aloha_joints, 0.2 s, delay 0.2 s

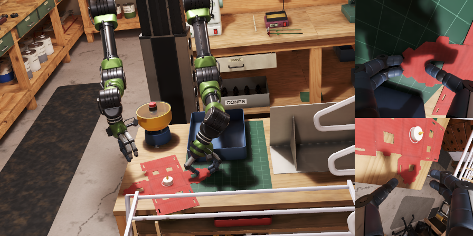R joints -17 39 69 0 -108 -24, 727 19 110, 48 42 -77, 58 50 64, 60, tips 0 -39 145, 12 38 147, -12 38 147. L joints 13 34 61 40 -85 102, 686 288 0, 1 -1 -100, 43 -90 1, 37, tips 0 28 129, 12 -27 131, -12 -26 131. Torso joints 630. Base. Camera 2152 609 1078, -85 -23 -48, -19 97 -13
[0.228, 0.590, 1.070, 0.692, -1.490, 1.788, 0.30, 0.000, 0.028, 0.129, 0.012, -0.027, 0.131, -0.012, -0.026, 0.131, -0.304, 0.686, 1.207, 0.002, -1.889, -0.412, 0.47, 0.000, -0.039, 0.145, 0.012, 0.038, 0.147, -0.012, 0.038, 0.147, 0.630, 0.000, 0.000, 0.000]

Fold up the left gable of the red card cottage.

[0.220, 0.570, 1.124, 0.658, -1.515, 1.815, 0.17, 0.000, 0.018, 0.125, 0.012, -0.020, 0.128, -0.012, -0.020, 0.128, -0.314, 0.664, 1.223, 0.016, -1.861, -0.454, 0.48, 0.000, -0.039, 0.146, 0.012, 0.038, 0.147, -0.012, 0.038, 0.147, 0.630, 0.000, 0.000, 0.000]
